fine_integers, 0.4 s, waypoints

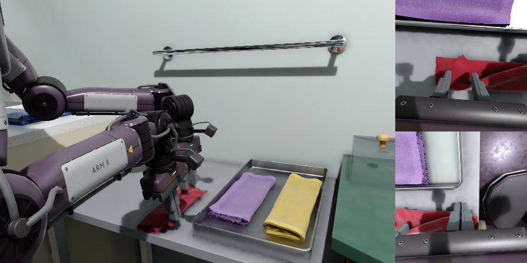R 393 -83 767, 19 0 -98, -91 -38 -18, 2. L 522 20 768, 3 -10 -99, -94 -33 0, 36. Base. Camera 49 -569 1104, 64 73 -25, 75 -66 -4
39327,-8337,76668,-25132,16820,-2381,156,52209,2045,76825,25129,-17765,1280,3649,0,0,0

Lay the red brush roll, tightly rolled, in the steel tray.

39322,-8328,76652,-25138,16819,-2383,391,52114,1601,75086,25123,-17754,1302,3649,10,0,0
